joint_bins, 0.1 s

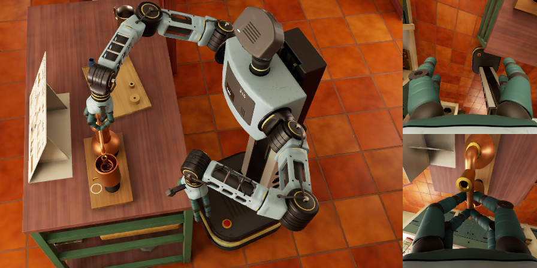R joints 112 26 -101 74 -77 84 55, 587 -115 1104, 20 6 -98, -97 15 -19, 6, tips 18 -11 130, 19 12 131, -19 5 130, -19 -4 130. L joints 119 66 -101 117 107 -99 141, 406 261 1089, 0 0 -100, 0 -100 0, 112, tips 19 66 131, 19 -66 131, -19 -66 131, -19 66 131. Torso joints 708. Base. Camera 690 796 2445, -26 -46 -85, -90 43 4

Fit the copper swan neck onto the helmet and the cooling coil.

128 128 128 128 128 128 128 0 128 125 131 128 132 134 128 132 134 128 124 134 128 128 128 128 128 128 128 255 128 128 128 128 128 128 128 128 128 128 128 128 128 128 128 128
